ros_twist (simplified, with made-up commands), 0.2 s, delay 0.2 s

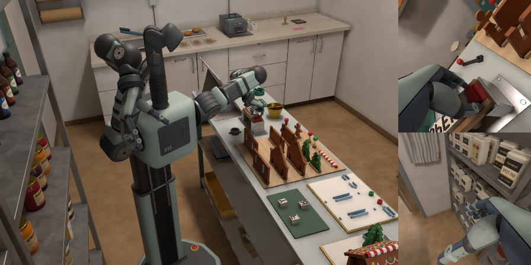R 482 -285 624, 60 29 -74, 26 -95 -16, 81, tips 13 -10 103, 18 89 104, 3 90 105, -11 90 102. L -45 666 84, -1 1 -100, -40 -92 0, 19, tips 12 -17 105, 13 -61 105, 5 -37 62, -8 -34 56. Base. Camera 1103 -620 1048, -68 52 -53, 63 77 -6

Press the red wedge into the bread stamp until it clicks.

right_twist: {linear: {x: 0.000, y: 0.000, z: 0.000}, angular: {x: 0.00, y: 0.00, z: 0.00}}
right_gripper: {position: 0.081}
right_thumb: {thumb_x: 0.000, thumb_y: 0.000, thumb_z: 0.000}
right_index: {index_x: 0.000, index_y: 0.000, index_z: 0.000}
right_middle: {middle_x: 0.000, middle_y: 0.000, middle_z: 0.000}
right_ring: {ring_x: 0.000, ring_y: 0.000, ring_z: 0.000}
left_twist: {linear: {x: 0.000, y: 0.000, z: 0.000}, angular: {x: 0.00, y: 0.00, z: 0.00}}
left_gripper: {position: 0.002}
left_thumb: {thumb_x: 0.000, thumb_y: -0.010, thumb_z: -0.003}
left_index: {index_x: 0.001, index_y: 0.006, index_z: 0.001}
left_middle: {middle_x: 0.000, middle_y: 0.000, middle_z: -0.010}
left_ring: {ring_x: 0.000, ring_y: 0.000, ring_z: -0.006}
cmd_vel: {linear: {x: 0.000, y: 0.000}, angular: {z: 0.00}}
